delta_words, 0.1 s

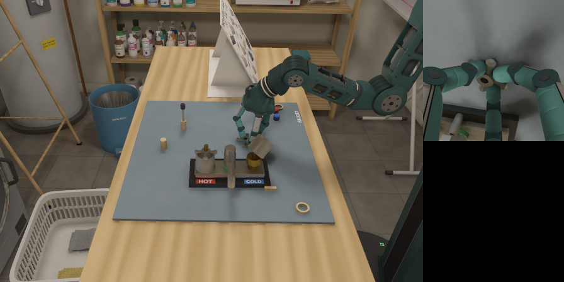R 116 654 900, -18 98 -10, 85 10 -51, 16, tips 0 -19 152, 8 4 147, -18 10 152. Base. Camera 680, 0 60 80, 100 -1 0

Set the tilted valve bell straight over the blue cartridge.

R up 1 tipaway 0 open 1t500499500i501501500m499500500 B500500500
